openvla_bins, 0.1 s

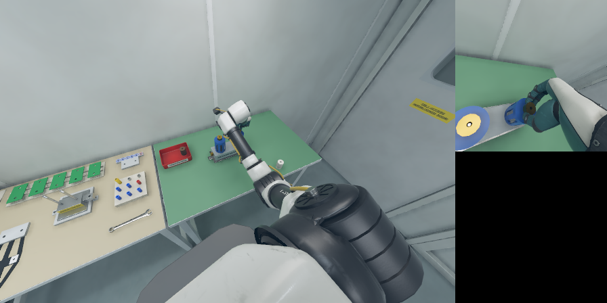R 57 -111 811, -1 64 77, 26 -74 62, 18, tips 15 30 124, 24 63 125, 6 64 125, -10 42 56, -22 42 51. Base. Head -34 50. Camera 701, 0 -64 -77

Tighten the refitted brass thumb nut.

128 128 128 130 155 160 7 128 128 127 128 128 128 128 128 128 128 128 128 128 128 128 128 128 128 128 128
